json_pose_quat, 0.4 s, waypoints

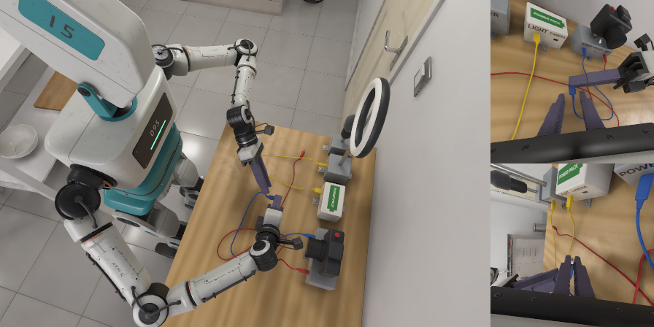R 514 -10 926, 1 82 -57, 0 -57 -82, 8. L 467 17 951, 50 -50 -71, -1 -82 58, 32. Base. Camera 514 -341 1827, -14 43 -89, 96 27 -2
{"right": {"position": [0.514, -0.010, 0.926], "rotation": [0.462, -0.887, 0.002, -0.002], "gripper": 0.008}, "left": {"position": [0.467, 0.017, 0.951], "rotation": [0.292, 0.921, 0.075, 0.245], "gripper": 0.032}, "base": [0.000, 0.000, 0.000]}

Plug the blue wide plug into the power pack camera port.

{"right": {"gripper": 0.000}, "left": {"position": [0.484, -0.001, 0.927]}}
